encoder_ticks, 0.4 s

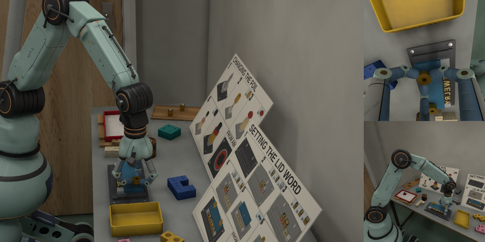R joints 51 19 103 12 52 164, 295 -364 42, 0 0 -100, -75 66 0, 22, tips 0 -20 131, 16 11 132, -16 9 131. Torso joints 136. Base. Camera 183 -1805 901, 15 90 -42, 99 -16 1
2627,2259,3217,2184,2639,3912,22,0,-20,131,16,11,132,-16,9,131,136,0,0,2048

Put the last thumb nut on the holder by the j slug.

2626,2259,3215,2183,2642,3447,30,0,-23,132,19,12,132,-18,11,132,136,0,0,2048
